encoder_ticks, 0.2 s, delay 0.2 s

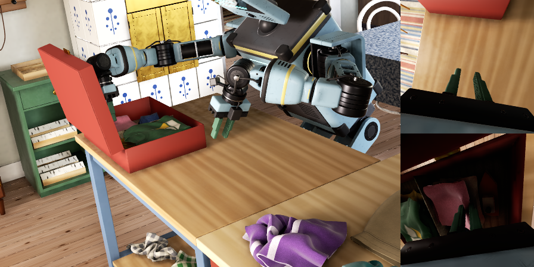R joints 118 39 -71 59 96 -91 19, 669 -302 68, 5 34 -94, 1 -94 -34, 10. L joints 124 60 -75 112 96 -79 -41, 532 242 128, 24 -33 -91, -97 0 -26, 29. Torso joints 283. Base. Camera 1334 1637 791, -43 -82 -38, -86 50 -11
3393,2490,1242,2714,3139,1016,2267,10,3455,2734,1200,3317,3140,1145,1581,29,283,0,0,2048

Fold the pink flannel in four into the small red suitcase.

3392,2492,1243,2712,3138,1015,2264,6,3455,2734,1200,3317,3140,1145,1581,29,283,0,0,2048
